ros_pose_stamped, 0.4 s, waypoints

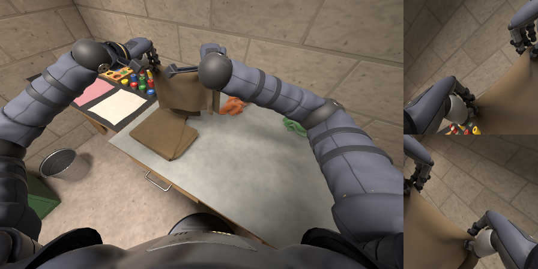R 603 -19 1121, 59 -4 -81, 81 2 59, 3, tips 14 34 124, 21 51 126, 6 53 127, -13 48 122, -28 49 109. L 644 171 1119, 54 -20 -82, -74 36 -58, 3, tips 16 -32 123, 22 -49 125, 4 -50 124, -13 -48 122, -28 -88 110. Base. Head 0 53. Camera 125 0 1364, 61 0 -80, 0 -100 0
right_pose: {position: {x: 0.6026, y: -0.0190, z: 1.1209}, orientation: {x: 0.671, y: 0.673, z: 0.203, w: 0.236}}
right_gripper: {position: 0.0034}
right_thumb: {thumb_x: 0.0143, thumb_y: 0.0336, thumb_z: 0.1243}
right_index: {index_x: 0.0208, index_y: 0.0509, index_z: 0.1258}
right_middle: {middle_x: 0.0065, middle_y: 0.0531, middle_z: 0.1270}
right_ring: {ring_x: -0.0126, ring_y: 0.0476, ring_z: 0.1219}
right_little: {little_x: -0.0280, little_y: 0.0490, little_z: 0.1094}
left_pose: {position: {x: 0.6444, y: 0.1712, z: 1.1194}, orientation: {x: -0.513, y: 0.803, z: -0.243, w: 0.181}}
left_gripper: {position: 0.0026}
left_thumb: {thumb_x: 0.0161, thumb_y: -0.0321, thumb_z: 0.1235}
left_index: {index_x: 0.0218, index_y: -0.0492, index_z: 0.1253}
left_middle: {middle_x: 0.0043, middle_y: -0.0500, middle_z: 0.1238}
left_ring: {ring_x: -0.0126, ring_y: -0.0477, ring_z: 0.1217}
left_little: {little_x: -0.0280, little_y: -0.0881, little_z: 0.1096}
base: {forward: 0.0000, left: 0.0000, turn_left: 0.000}
head: {pan: 0.000, tilt: 0.919}

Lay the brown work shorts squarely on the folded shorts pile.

right_pose: {position: {x: 0.6661, y: 0.0317, z: 1.1041}, orientation: {x: 0.752, y: 0.561, z: 0.181, w: 0.294}}
right_gripper: {position: 0.0000}
right_thumb: {thumb_x: 0.0197, thumb_y: 0.0683, thumb_z: 0.1084}
right_index: {index_x: 0.0189, index_y: 0.0288, index_z: 0.1158}
right_middle: {middle_x: 0.0052, middle_y: 0.0405, middle_z: 0.1202}
right_ring: {ring_x: -0.0125, ring_y: 0.0473, ring_z: 0.1218}
right_little: {little_x: -0.0277, little_y: 0.0495, little_z: 0.1094}
left_pose: {position: {x: 0.7630, y: 0.2015, z: 1.1042}, orientation: {x: -0.382, y: 0.860, z: -0.296, w: 0.164}}
left_gripper: {position: 0.0000}
left_thumb: {thumb_x: 0.0190, thumb_y: -0.0624, thumb_z: 0.1098}
left_index: {index_x: 0.0186, index_y: -0.0294, index_z: 0.1154}
left_middle: {middle_x: 0.0046, middle_y: -0.0441, middle_z: 0.1204}
left_ring: {ring_x: -0.0123, ring_y: -0.0475, ring_z: 0.1218}
left_little: {little_x: -0.0273, little_y: -0.0878, little_z: 0.1098}
head: {pan: -0.001, tilt: 0.919}
